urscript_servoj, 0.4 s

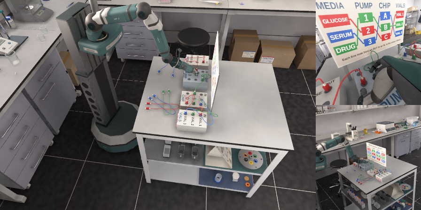R joints -14 69 95 -43 64, 698 199 93, 40 66 -63, 85 -53 -1, 34, tips 15 13 111, 15 81 112, 7 43 74. Torso joints 822. Base. Camera 1009 -1028 1173, -30 58 -76, 91 41 -5
servoj([-0.2461, 1.1994, 1.6509, -0.7436, 1.1184])
rq_move(164)
set_thumb([0.015, 0.013, 0.111])
set_index([0.015, 0.081, 0.112])
set_middle([0.007, 0.043, 0.074])
set_torso([0.822])
set_base([0.000, 0.000, 0.0000])

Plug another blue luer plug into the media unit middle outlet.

servoj([-0.2175, 1.0335, 1.8284, -0.7196, 1.0241])
rq_move(162)
set_thumb([0.015, 0.012, 0.111])
set_base([0.000, 0.000, 0.0003])
